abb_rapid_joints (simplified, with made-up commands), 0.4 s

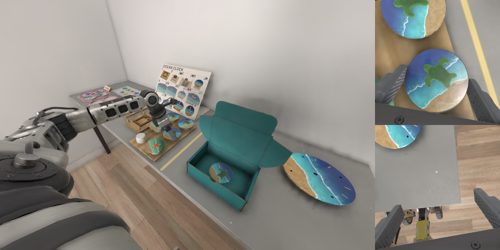R joints 113 75 -81 124 106 -106 52, 343 -300 267, 17 0 -98, 0 -100 0, 104. L joints 40 71 -42 95 82 -71 -18, 477 384 50, 31 -21 -93, -58 -82 0, 88. Torso joints 342. Base. Camera 113 48 450, 67 44 -59, 55 -83 0
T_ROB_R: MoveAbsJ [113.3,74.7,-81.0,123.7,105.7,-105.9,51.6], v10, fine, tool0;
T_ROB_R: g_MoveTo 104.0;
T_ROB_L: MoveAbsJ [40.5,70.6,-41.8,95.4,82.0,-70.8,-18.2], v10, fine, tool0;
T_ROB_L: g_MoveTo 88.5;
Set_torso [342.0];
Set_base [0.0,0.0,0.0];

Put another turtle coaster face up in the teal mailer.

T_ROB_R: MoveAbsJ [113.3,74.8,-80.9,123.8,105.7,-105.9,51.5], v10, fine, tool0;
T_ROB_L: MoveAbsJ [41.5,71.5,-41.0,96.6,82.9,-72.5,-17.7], v40, fine, tool0;
T_ROB_L: g_MoveTo 70.1;
Set_base [0.1,0.0,0.0];
